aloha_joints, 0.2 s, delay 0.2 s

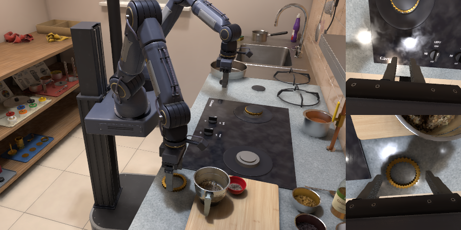R joints 25 21 -35 103 2 43 -47, 285 -540 32, 0 0 -100, -19 -98 0, 93. L joints -33 42 2 83 -19 68 33, 460 -29 141, 0 0 -100, -19 -98 0, 26. Torso joints 563. Base. Camera 345 -1238 652, -8 87 -49, 99 10 1
[-0.574, 0.731, 0.033, 1.450, -0.334, 1.186, 0.576, 0.24, 0.438, 0.360, -0.618, 1.793, 0.031, 0.747, -0.825, 0.85, 0.563, 0.000, 0.000, 0.000]

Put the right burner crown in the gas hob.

[-0.574, 0.730, 0.033, 1.451, -0.334, 1.185, 0.576, 0.24, 0.468, 0.402, -0.598, 1.801, 0.059, 0.702, -0.846, 0.85, 0.563, 0.000, 0.000, 0.000]
